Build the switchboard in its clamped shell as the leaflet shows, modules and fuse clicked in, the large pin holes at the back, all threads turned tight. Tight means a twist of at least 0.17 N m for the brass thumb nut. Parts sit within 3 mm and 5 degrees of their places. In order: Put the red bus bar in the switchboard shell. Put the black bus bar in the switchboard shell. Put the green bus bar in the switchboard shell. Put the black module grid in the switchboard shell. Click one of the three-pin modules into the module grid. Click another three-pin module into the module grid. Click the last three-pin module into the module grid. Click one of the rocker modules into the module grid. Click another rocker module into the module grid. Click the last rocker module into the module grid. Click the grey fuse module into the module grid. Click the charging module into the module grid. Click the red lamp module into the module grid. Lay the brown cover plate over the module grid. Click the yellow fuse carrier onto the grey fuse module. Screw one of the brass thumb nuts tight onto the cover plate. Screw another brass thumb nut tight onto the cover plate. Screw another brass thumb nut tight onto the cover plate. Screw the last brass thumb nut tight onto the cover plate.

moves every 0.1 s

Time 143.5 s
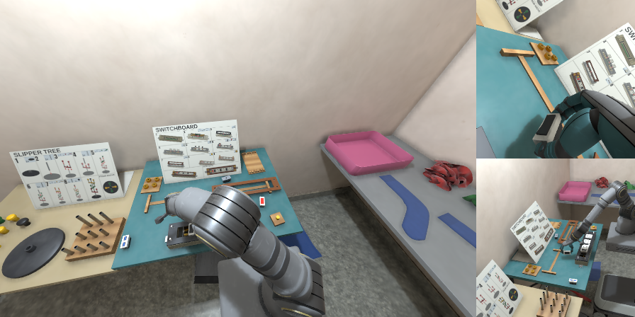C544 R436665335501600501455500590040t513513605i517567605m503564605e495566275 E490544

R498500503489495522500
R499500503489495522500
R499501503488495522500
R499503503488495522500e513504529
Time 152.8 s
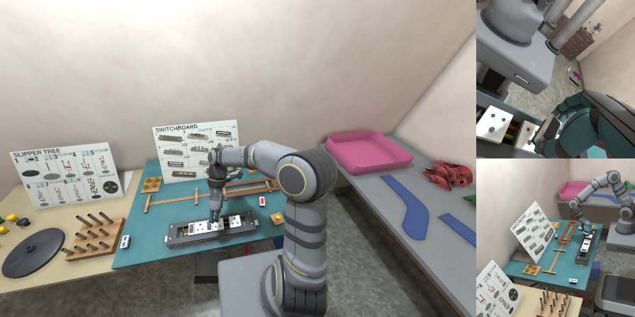C544 R481646318499600500488500401041t514514605i517567605m503567605e530562295 E490544

R522525497500467499500
R514524498500479499500t502535488
R508521499500489499500
R503514500
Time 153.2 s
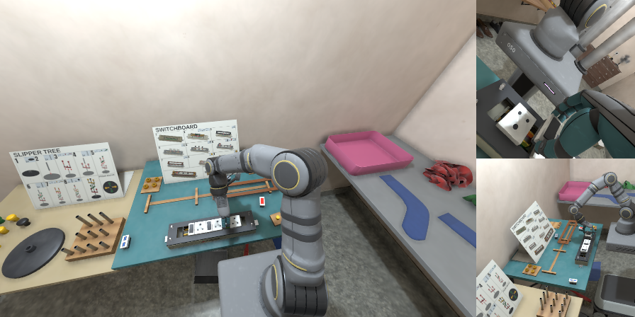C544 R486654317500600500518500402041t514514605i517567605m503567605e529565300 E490544

hold
hold
Rt501535488
hold
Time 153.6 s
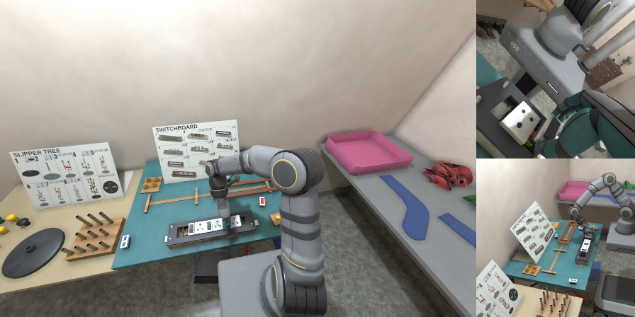C544 R487656317500600500519500402041t514514605i517567605m503567605e528565301 E490544

hold
R501505501501499499500
R501512501502498497500
R501517501
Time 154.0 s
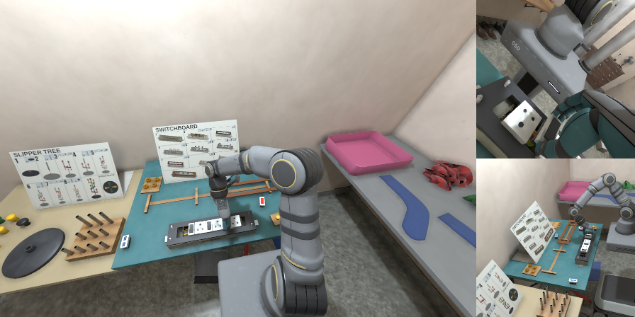C544 R487658317501600501520501402041t513514605i517567605m503567605e528566302 E490544

R501517501501498498500
R501516501
R501514501
R501514501
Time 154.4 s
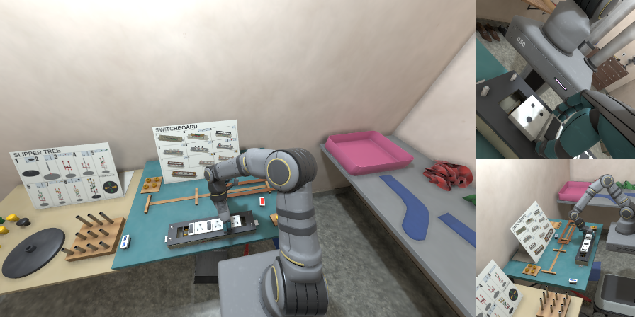C544 R487663317503600502521501402041t513514605i517567605m503567605e526568305 E490544

R500515501
R500513500t501535488m501488498
R500511501t503536488
R500506501
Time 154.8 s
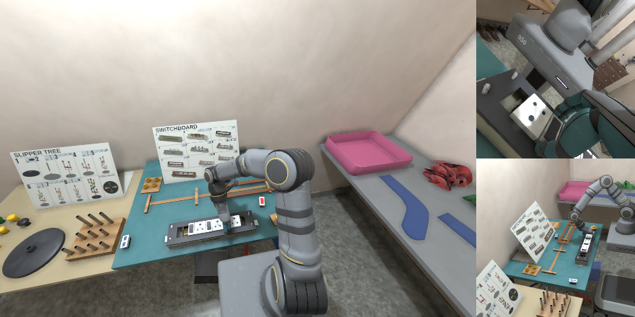C544 R487664317503600501521501402041t513513605i517566605m503567604e526569306 E490544

R500499501
R500496501
hold
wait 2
Rt502524494i500484497m500492498
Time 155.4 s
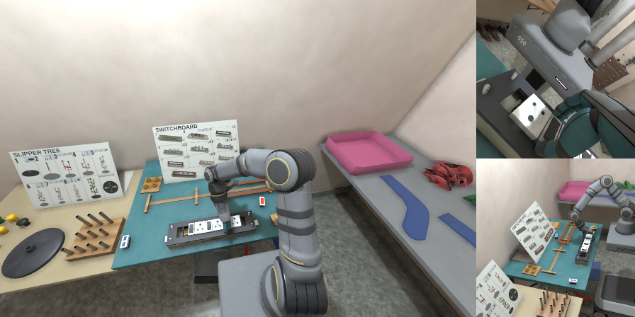C544 R487664317503600502521501402042t513513605i517567605m503567605e527569305 E490544

Rt500506500i500496500m500498500
Rt500499500i500501500m500501500
Rt500499500i500501500m500501500
Rt500498500i500502500m500502500
Ri500502500m500502500
Rt500492499i500506500m500507500
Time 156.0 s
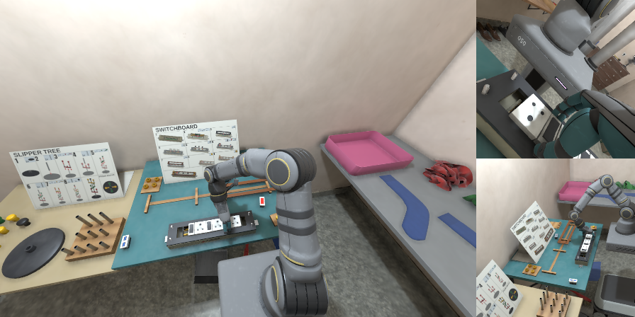C544 R487663317503600502521501402047t513511605i517570606m503570606e527568305 E490544

Ri500506500
Rt500495500i501504500m501503500
Rt500499500i501500500m501499500
Rt500501500i501497500m501497500
hold
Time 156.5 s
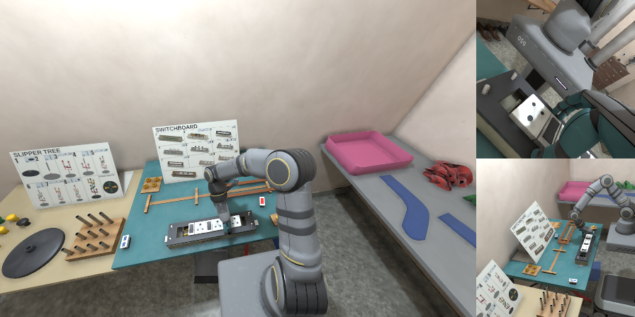C544 R487663317503600502521501402056t513505604i518574606m504574606e527568305 E490544

hold
hold
R501496501
R501486503500502500500
R500477508500505500500t500499500i500502500m500501500
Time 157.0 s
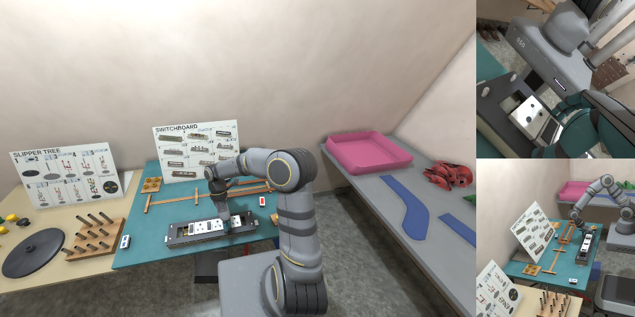C544 R487661318503600502520501402055t513505604i518572606m504573606e527568304 E490544

R499476520500512501500
R498482534499519501500
R497490550499528501500
R496497561499535501500
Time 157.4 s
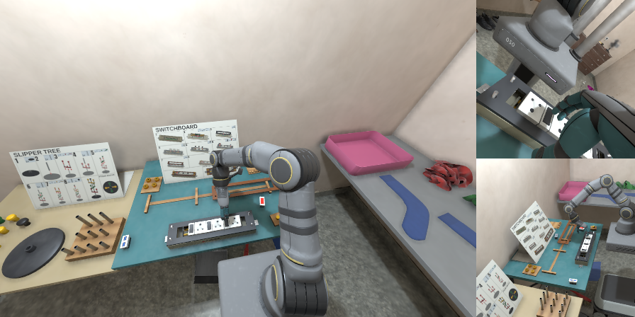C544 R486655330503600501496501400057t513505604i518574606m504574606e529569305 E490544

R496502569500541502500
R496506573501545502500
R496509574501547501500
R496511572501547501500
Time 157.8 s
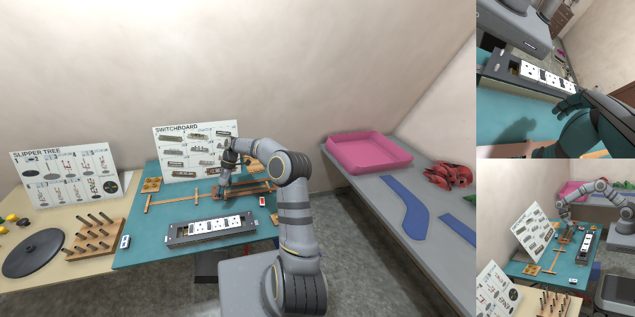C544 R484657354502600499447500415057t513505604i518574606m504574606e530579315 E490544

R496512569501546501500
R496511565501543501500
R497510556501538501500
R497510545501530501500
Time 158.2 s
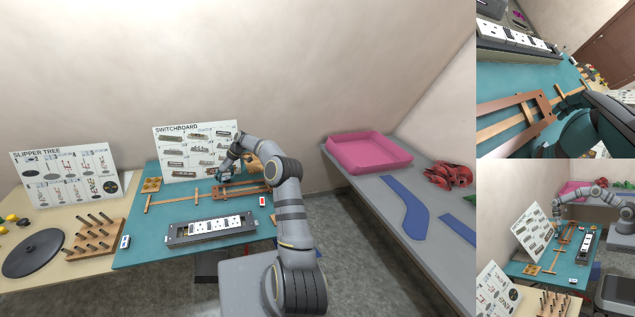C544 R482661375501600499414500450057t513505604i518574606m504574606e530590321 E490544

R498513530502520501500
R499515517502512501500
R500511507
R500506502
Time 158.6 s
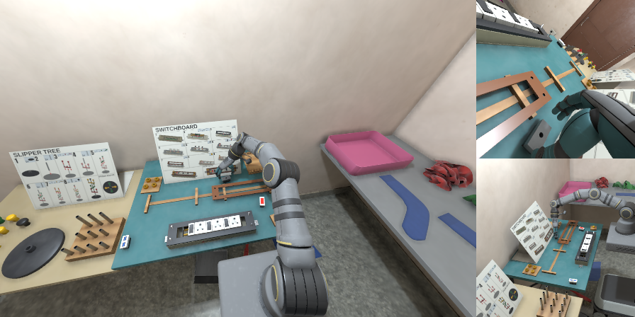C544 R482665381500600500407500463057t513505604i518574606m504574606e530595323 E490544

hold
R500500500500500500500
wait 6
R500500499
hold
hold
R500499500
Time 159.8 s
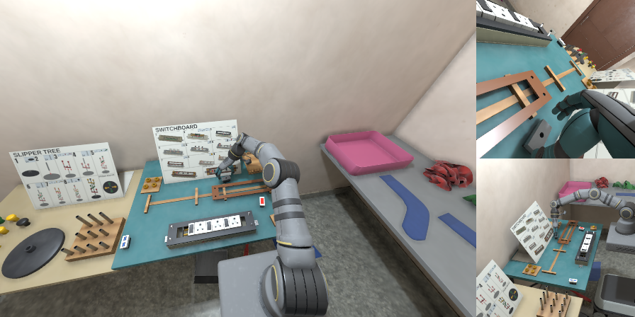C544 R482665381500600500407500463057t513505604i518574606m504574606e530595323 E490544

hold
Rt500501500i500499500
R501505501
R501512501
R501516501
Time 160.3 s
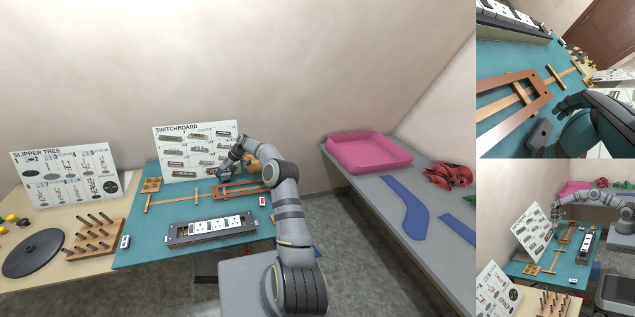C544 R482667381500600500407500463056t513505604i518573606m504574606e530596324 E490544

R501516501t500502500m500499500
R501512500t500507500i500494500m500493500
Rt500513500i500489500m500488500
Rt500512500i500489500m500488500
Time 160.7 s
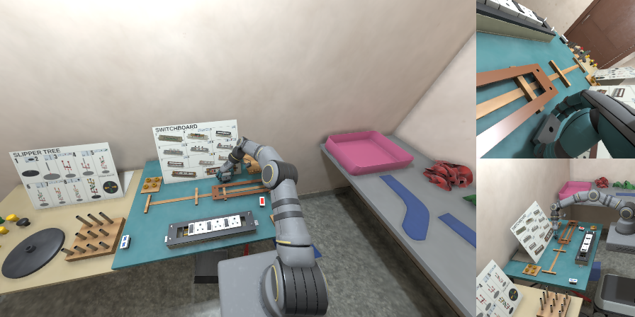C544 R482671381500600500407500463044t513511605i518567606m504567606e530598324 E490544

Rt500501500i500498500m500500499
Rt501515498i499493499m500497498
Rt502529493i499485497m500493497
Rt503535489i499480495m500489497
R500499500i500479495m500488497
R500491500t503535489i500476494m500485497
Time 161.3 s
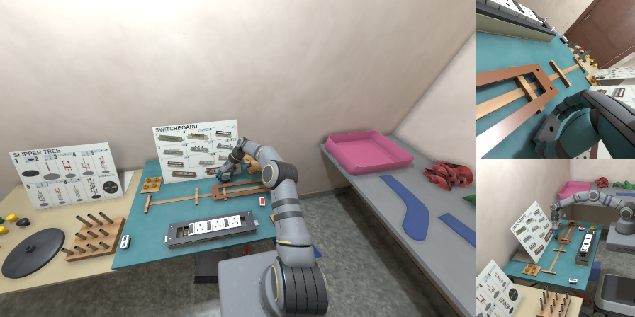C544 R482671381500600500407500463041t513514604i518567605m504567605e530598324 E490544

R500479500
R498468500500502500500i499476494
R495462499500505500500t503535488
R487465497500513500500
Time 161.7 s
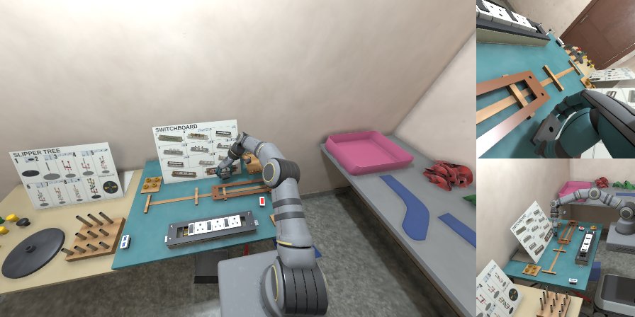C544 R481663381500600500406500465041t513513605i518566605m504567606e530593323 E490544

R477470495500522500500
R465475494500532500500
R456478492500540500500
R451479489500545501500
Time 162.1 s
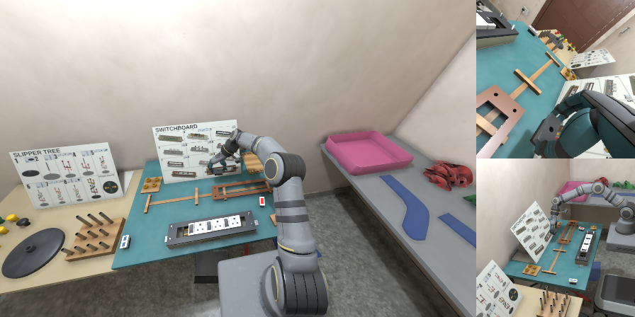C544 R471654379501600500400501497041t513513605i518566605m504567606e528581316 E490544

R450480485500547501500
R451483475500547500500
R453486463500547500500
R460490451501544500500
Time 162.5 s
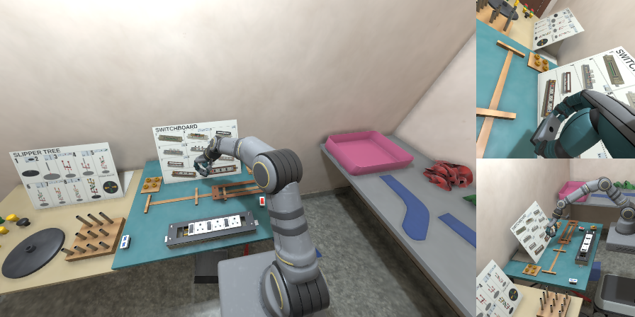C544 R454648371501600499413502550041t513513605i518566605m504567606e518569302 E490544

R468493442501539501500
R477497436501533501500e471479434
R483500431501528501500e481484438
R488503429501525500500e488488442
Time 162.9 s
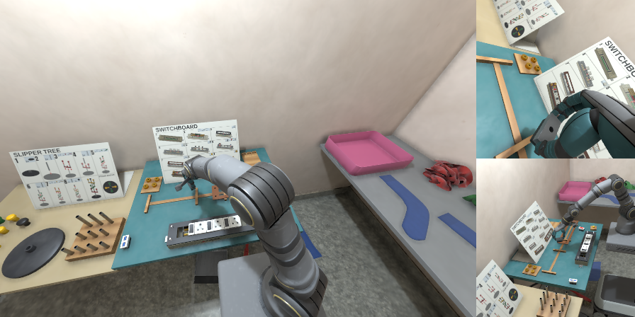C544 R445647351500600499441501581041t513513605i518566605m504567606e507560281 E490544

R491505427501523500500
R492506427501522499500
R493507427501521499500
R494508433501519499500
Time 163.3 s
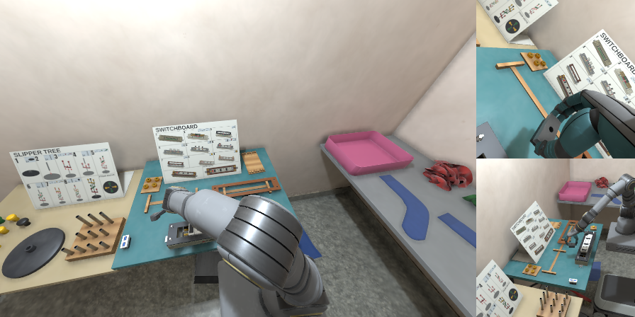C544 R441649325499600499464500593041t513513605i518566605m503567606e506558264 E490544

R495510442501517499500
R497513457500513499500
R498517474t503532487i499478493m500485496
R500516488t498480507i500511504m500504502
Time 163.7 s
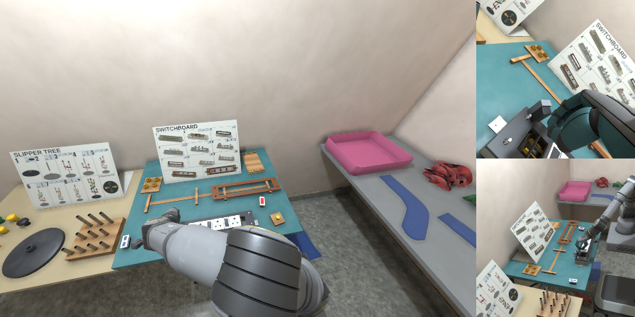C544 R440654309500600500480500598000t515542596i517548601m504552602e504559256 E490544

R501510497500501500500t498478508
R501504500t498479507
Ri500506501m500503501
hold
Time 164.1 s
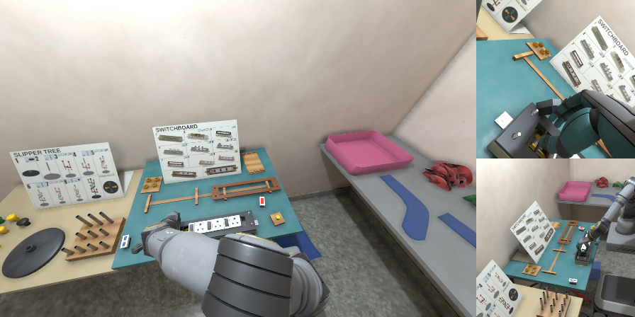C544 R440656308500600500481500598025t513521604i517558605m504559605e502560254 E490544

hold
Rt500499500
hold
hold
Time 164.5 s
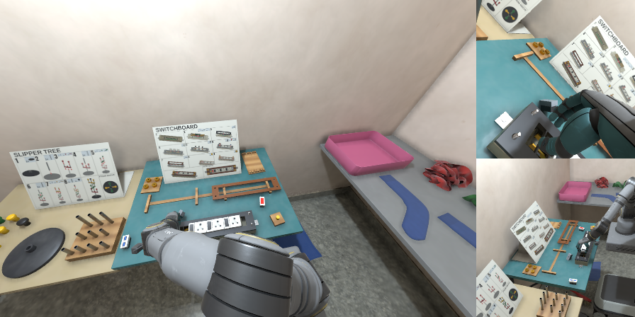C544 R440656308500600500481500598027t513520604i517559605m504559605e502560254 E490544

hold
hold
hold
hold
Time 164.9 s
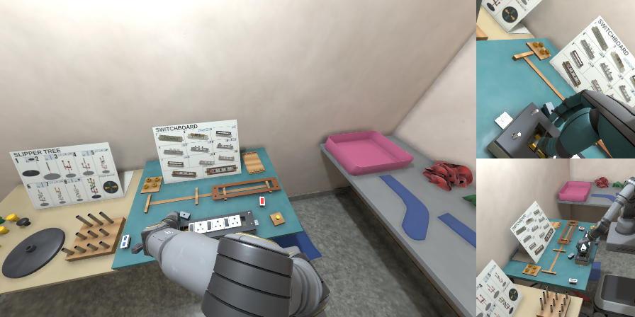C544 R440656308500600500481500598027t513520604i517559605m504559605e502560254 E490544

hold
R501494503500496500500t500496500i500503500m500504500
R501489507500490500500t500491500i500509500m500509500
R500490514500480500500t500486500i500514500m500514500
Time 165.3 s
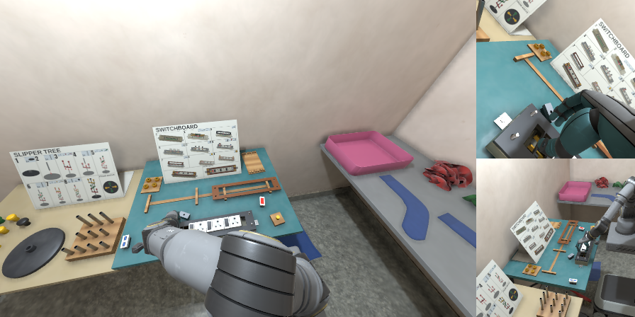C544 R440655309500600500477500597033t513517604i517562605m504562605e504560255 E490544

R500495520500472500500t500488500m500512500
R499501525499465500500
R500502527499462500500
R500501525500465501500
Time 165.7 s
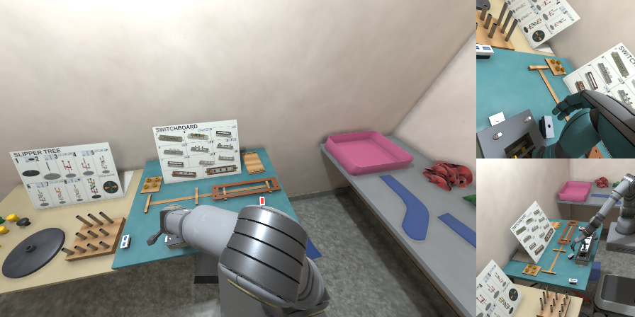C544 R439655316501600499443501582056t513505604i517573605m504574605e507558263 E490544

R500500521500471501500
R500500517500476501500
R500500516500478501500
R500501516500478501500e517505540
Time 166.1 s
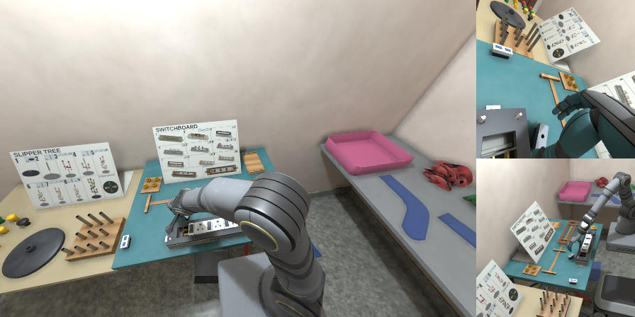C544 R439655322501600500420501560057t513505604i517574605m504574605e512557276 E490544

R500503517500477501500e518509543
R499506517500476501500e519513546
R499512515500479501500
R500520511500484501500
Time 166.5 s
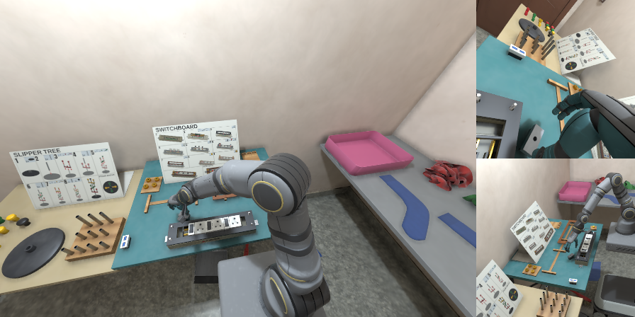C544 R438657327501600500407500537057t513505604i517574605m504574605e517561290 E490544

R500524506
R501523503500495501500
R501515501500498500500
hold
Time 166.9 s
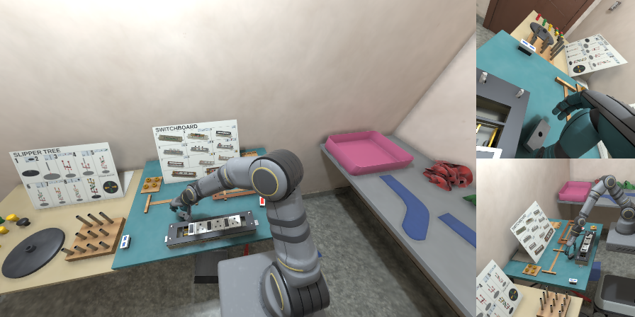C544 R438665329500600500404500529057t513505604i517574605m504574605e518566299 E490544

hold
hold
R500507500t500501500i500499500m500499500
R499514500500501501500
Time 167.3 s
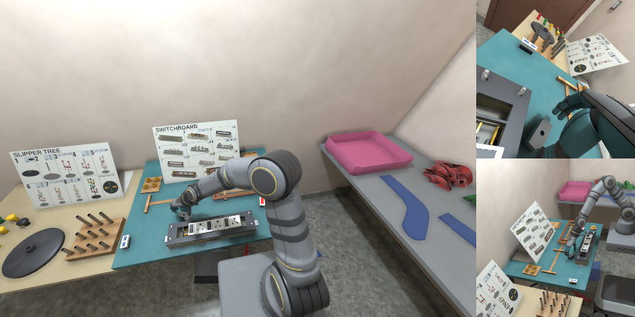C544 R438666329500600500404500529057t513505604i517574605m504574605e517566299 E490544

R500517501
R501515501t500504500i500497500m500497500
R501509500t500509500i500491500m500492500
Rt500513500i500487500m500488500
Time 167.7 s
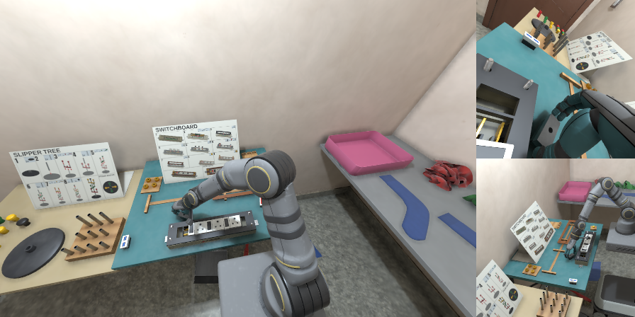C544 R438671329500600500405500530050t513508604i517570605m504571605e515569302 E490544

Rt500511500m500488500
Rt500504500i500499500m500501500
Rt501512498i500496499m500501499
Rt502520497i500492499m500499499
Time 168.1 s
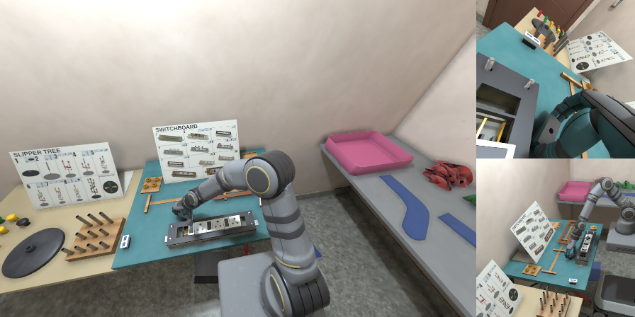C544 R438671328500600500405500530044t512511605i518567605m503568605e515569302 E490544

Rt501518497i500490499m500496499
R500498501t501518497i500486498m500492499
R500488501
R500476501
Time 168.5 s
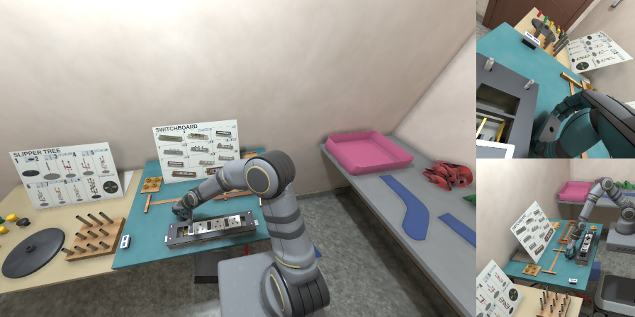C544 R438670328500600500405500530042t513513604i518567605m503567605e515568301 E490544

R501465500
R501461499500501500500
R501460497500504500500
R501463494499509500500
